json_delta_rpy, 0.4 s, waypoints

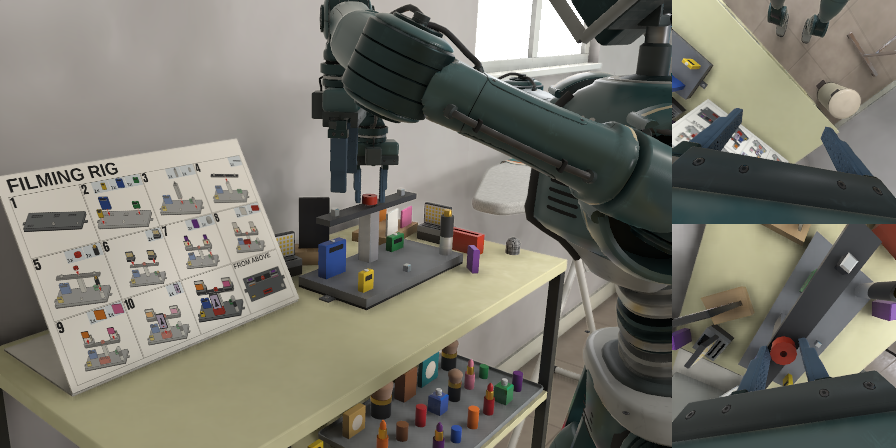R 424 -502 165, 0 0 -100, -97 -23 0, 41. L 416 -12 324, 0 0 -100, 0 100 0, 110. Base. Camera 296 927 534, 13 -95 -29, -99 -14 1

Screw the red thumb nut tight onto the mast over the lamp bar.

{"right": {"position": {"x": 0.1, "y": 0.0, "z": 0.1}, "rotation": {"roll": 0.0, "pitch": 0.0, "yaw": 51.0}}, "left": {"position": {"x": 0.1, "y": 0.0, "z": -0.2}}, "base": {"forward": -0.1, "left": 0.1, "turn_left": 0.0}}
